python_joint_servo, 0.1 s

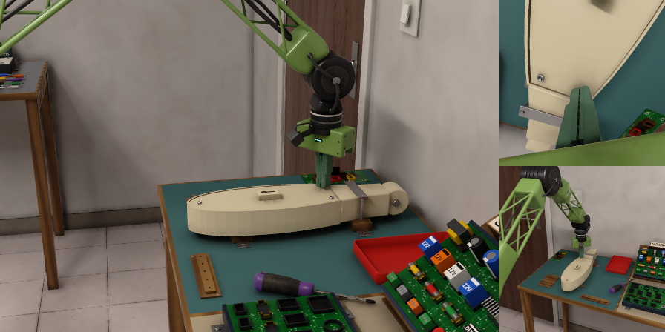R joints 1 49 84 0 47 -39, 980 -9 867, 0 0 -100, -62 78 0, 0. Torso joints 593. Base. Camera 583 -1248 1414, 18 92 -36, 98 -19 0
arm.servo_j([0.010, 0.858, 1.468, 0.001, 0.813, -0.684])
arm.gripper.move(0.000)
torso.move(0.593)
base.move(0.000, 0.000, 0.000)

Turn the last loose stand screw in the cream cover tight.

arm.servo_j([0.010, 0.856, 1.467, 0.001, 0.814, -0.687])
arm.gripper.move(0.015)
